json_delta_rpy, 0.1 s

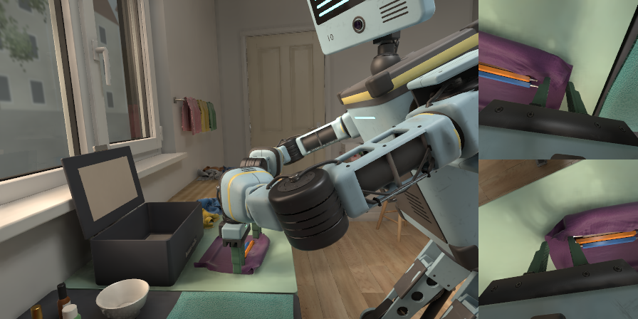R 467 -95 27, 0 0 -100, 10 100 0, 38. L 501 100 16, 0 -1 -100, 11 99 -1, 32. Base. Camera 390 794 389, 14 -98 -14, -99 -13 -5

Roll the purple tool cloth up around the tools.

{}
